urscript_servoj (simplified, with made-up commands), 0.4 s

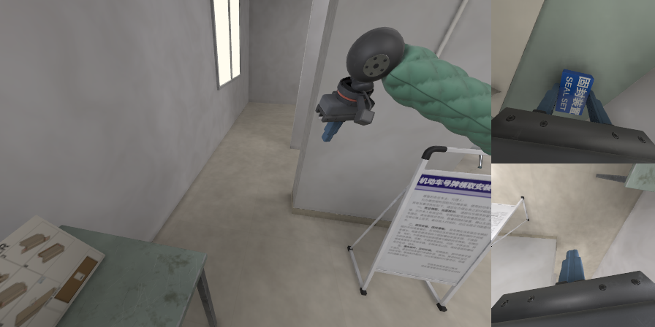R joints 86 66 -55 134 92 -106 64, 574 -299 1440, 34 0 -94, -2 100 -1, 0. L joints 61 87 -94 80 95 -56 2, 545 882 899, 0 0 -100, -18 98 0, 49. Torso joints 871. Base. Camera 150 -8 1650, 83 -12 -55, -14 -99 0
right: servoj([1.5065, 1.1464, -0.9562, 2.3349, 1.6059, -1.8525, 1.1163])
right: rq_move(255)
left: servoj([1.0611, 1.5124, -1.6476, 1.3877, 1.6535, -0.9853, 0.0324])
left: rq_move(141)
set_torso([0.871])
set_base([0.000, 0.000, 0.0000])

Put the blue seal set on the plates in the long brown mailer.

right: servoj([1.5059, 1.1464, -0.9566, 2.3339, 1.6051, -1.8521, 1.1154])
left: servoj([1.1237, 1.6013, -1.5391, 1.4852, 1.6193, -1.1541, 0.0538])
left: rq_move(146)
set_base([0.000, 0.000, -0.0004])
